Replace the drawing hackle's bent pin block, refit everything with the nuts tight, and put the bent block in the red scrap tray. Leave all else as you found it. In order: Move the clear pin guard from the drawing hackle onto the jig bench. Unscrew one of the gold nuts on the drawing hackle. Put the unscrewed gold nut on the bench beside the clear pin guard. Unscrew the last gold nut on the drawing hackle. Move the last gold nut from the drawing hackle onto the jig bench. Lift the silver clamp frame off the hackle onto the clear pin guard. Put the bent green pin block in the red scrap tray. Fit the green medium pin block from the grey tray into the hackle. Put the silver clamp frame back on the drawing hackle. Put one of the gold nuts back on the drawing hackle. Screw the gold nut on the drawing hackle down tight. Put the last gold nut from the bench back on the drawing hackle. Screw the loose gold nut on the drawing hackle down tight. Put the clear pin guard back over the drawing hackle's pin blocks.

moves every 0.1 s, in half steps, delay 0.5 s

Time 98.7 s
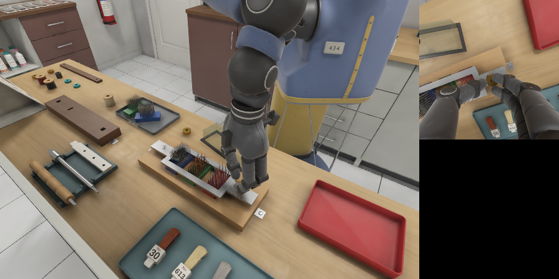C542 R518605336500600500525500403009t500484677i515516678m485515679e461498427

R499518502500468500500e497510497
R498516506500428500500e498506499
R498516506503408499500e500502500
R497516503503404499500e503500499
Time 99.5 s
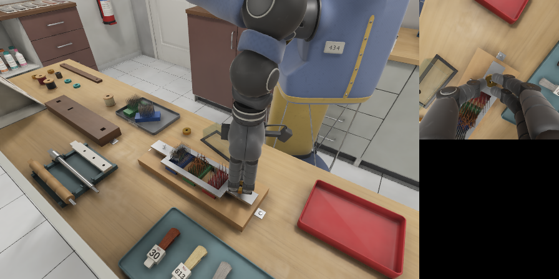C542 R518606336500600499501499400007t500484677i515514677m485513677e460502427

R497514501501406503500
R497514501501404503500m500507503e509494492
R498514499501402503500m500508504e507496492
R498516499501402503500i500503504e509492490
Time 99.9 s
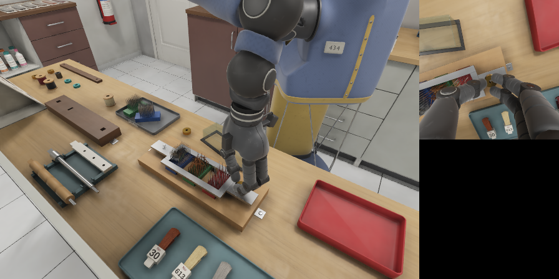C542 R518606335501600499572499431006t500484677i515514677m485512677e460500427

R501516498501402503500i500504504m500508504e509490492
R501516498499402502500e508492494
R501516498499402502500m500509503e510488495
R503516499499400502500m500509503e511490493
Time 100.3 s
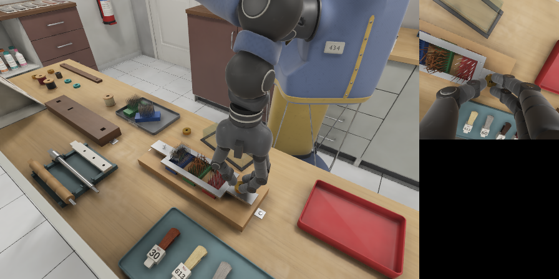C542 R517606335501600499599499486007t500484677i515514677m485512677e462497427

R504518499497400501500e508492494
R504518499497402501500i500504503e508492496
R504518501497402501500m500508503e508492496
R506518502497400501500i500505503e506490500
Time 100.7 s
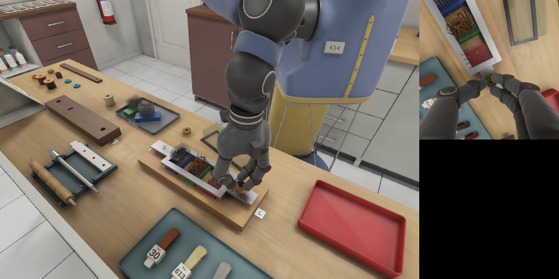C542 R518606334501600500583499555007t500484677i515514678m485513678e465492426

R505518504496400499500e504492501
R505518504496400499500i500504502e503494503
R503518505498400499500m500508502e504494501
R503518505498400499500e503494503
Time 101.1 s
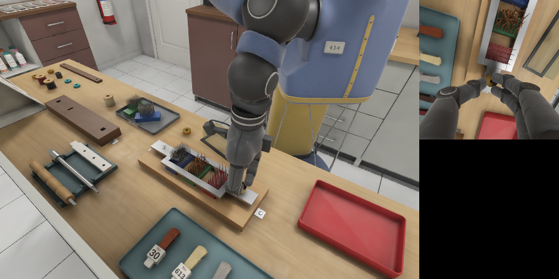C542 R518606333500600501525499597008t500484677i515515678m485515678e469488425

R505518506499402497500i500502502e503492505
R504516508499402497500e503492505
R502516507499400497500m500506503e503492505
R502516507499400497500e503492505
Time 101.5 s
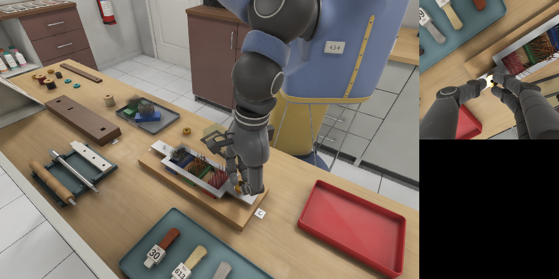C542 R520605333500600501453499588009t500484677i515516678m485515678e472483425

R502516507499400497500e503492505
R500516506499400497500m500506503e505490504
R500516506499400497500e505490504
R500516506501416498500i500503503e504494501
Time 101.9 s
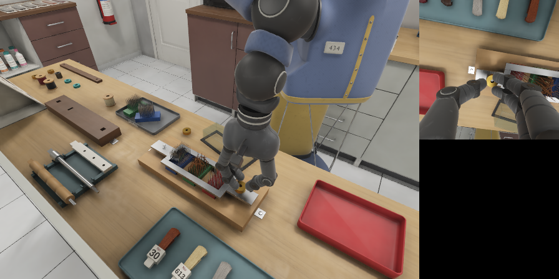C542 R520606334499600501403499526009t500484677i515516678m485516678e475479426

R501516504501452498500
hold
hold
R503502503t500498500i500506503m500509503
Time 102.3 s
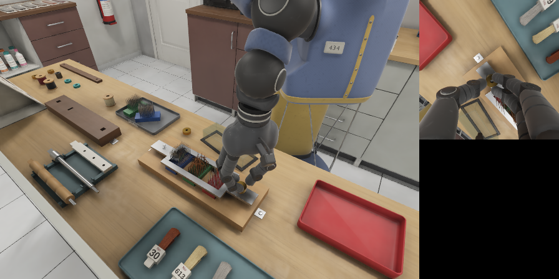C542 R520606336499600500411499454008t500484677i515515678m485515678e478474427

R503492503503504499500t500489500i500516503m500519503
R500490500503540499500t500487500i500521501m500522501
R499492497501576498500i500520499m500516499
R501494498500592500500i500505498m500501498e476528497
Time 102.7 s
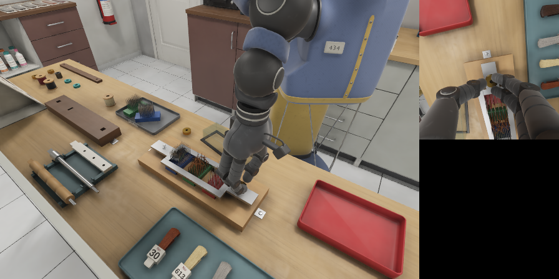C542 R520606336499600499422499437008t500484677i515514678m485515678e479472428

R502496501500596500500i500497498m500494498
R503496499500596500500i500493499m500493499e469542492
R501496498500596500500
R500500500500596500500e480534492
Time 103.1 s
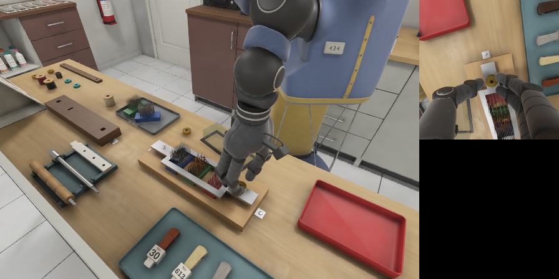C542 R520605335500600500411500455035t500474677i515529680m485533680e478474428

R500498500502596501500
R500498500502596501500
R500498500500596500500e485526495
R500498500500596500500
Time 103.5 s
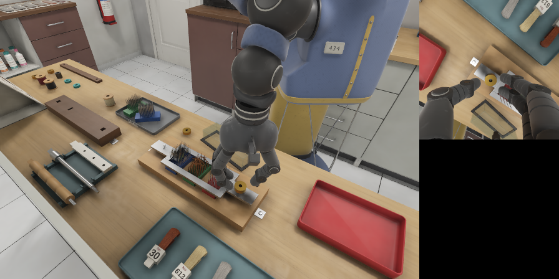C542 R519604334500600500406500534036t500471677i515529678m485529678e472481428

R499498502500596500500e487526494
R499498502499596502500
R499498502501596503500e487526494
R501496503502596501500
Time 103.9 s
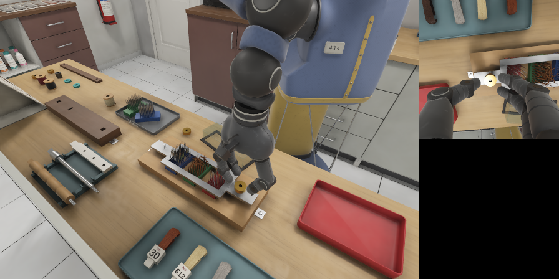C542 R519604334500600500445500584035t500471677i515528678m485528678e469485427

R499498504500596500500
R499498504500596500500
R501498504500596500500e487524496
R501498504500596500500
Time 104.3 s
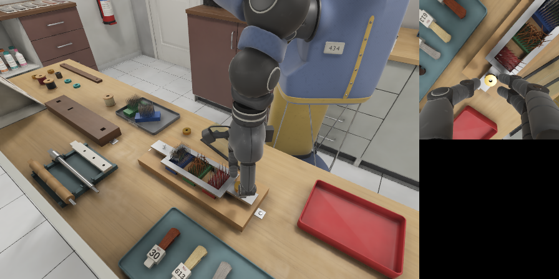C542 R518604334500600500525500597035t500471677i515528678m485528678e467489427

R501498504502596501500
R503502503502580501500
R503510503500542500500
R501518503500512500500e499506497
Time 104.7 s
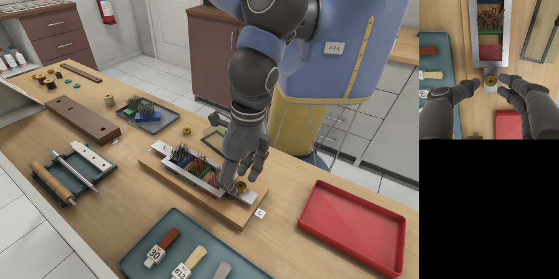C542 R518604334500600500578500563035t500471677i515528678m485528678e464493427

R501518503e505494497
R504510501e505494497
R501502503e501498498
R501498503
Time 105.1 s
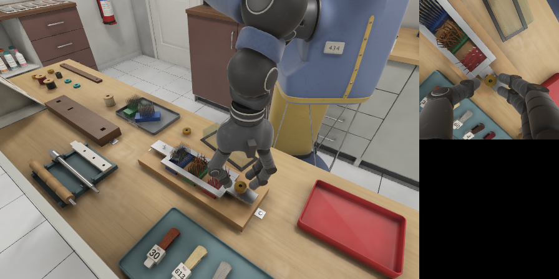C542 R518606335500600500600500504035t500471677i515528678m485528678e463495426

hold
hold
R502498501t500506500i500495500m500495500
hold
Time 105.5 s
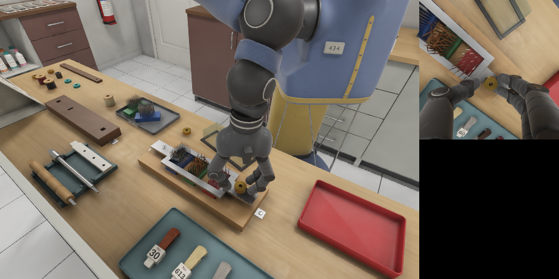C542 R518609335500600500600500503035t500471677i515528678m485528678e464494426

R501498503t500506500i500495500m500495500
Rt500505500i500495500m500495500
Ri500495500m500495500
R504498501497494501500t500502499i500498499m500499499
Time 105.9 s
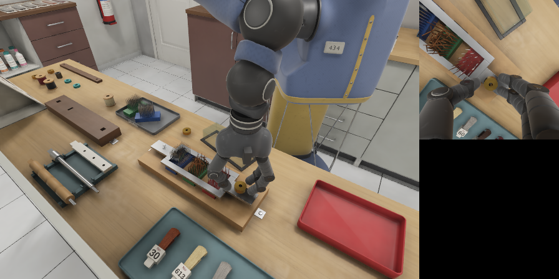C542 R518609335500600500600500503033t500472677i515527678m485528678e464494426

R502498501497464501500t500508496i500494497m500494497
R502498501500432500500t500515494i500490496m500490496
R503496499500416500500t500518493i500487496m500487496e508492496
R504496499500414500500t500517493i500487495m500486495
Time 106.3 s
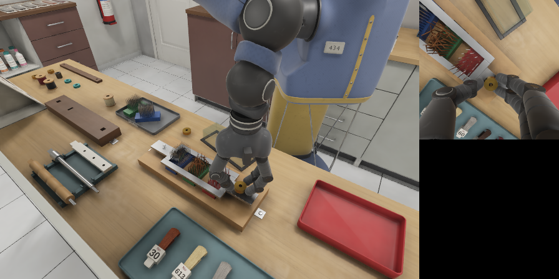C542 R518609335500600500600500503022t500478677i515522679m485523678e464494426

R504496501500414500500t500517493i500486495
R504496499498414499500e509490499
R504496499498414499500i500486495
R504496501500420500500
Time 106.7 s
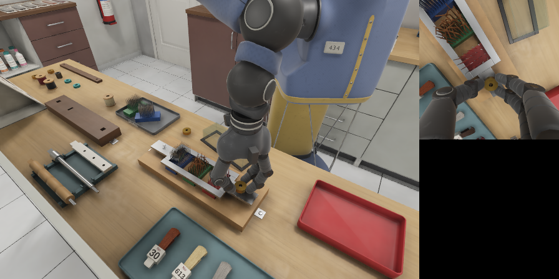C542 R518609334500600500589500545018t500480676i515521678m485522677e466491426

R504492501500450500500
R503490503
R501492503
hold
